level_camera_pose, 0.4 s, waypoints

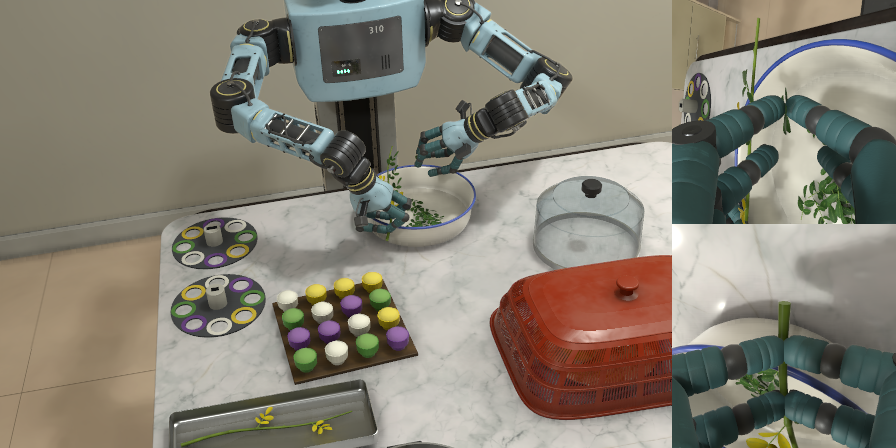R 30 971 1383, 38 91 15, -90 33 29, 0, tips 19 -6 109, 19 6 109, -19 6 109, -19 -6 109. L 111 904 1537, -74 60 30, 67 71 21, 0, tips 18 8 131, 19 -7 131, -19 -11 131, -19 31 131. Base. Camera 1786, -5 57 82, 100 9 0
R508743596538591515410533529000t500500500i500500500m500500500r500500500 L528726634426560530567571521000t500500500i500500500m500500500r500500500 B500500500

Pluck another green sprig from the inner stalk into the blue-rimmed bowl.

Rt500507494i500490493m500491494r500509494 L527744627430571509570571492000t500495498i500507497m500501500
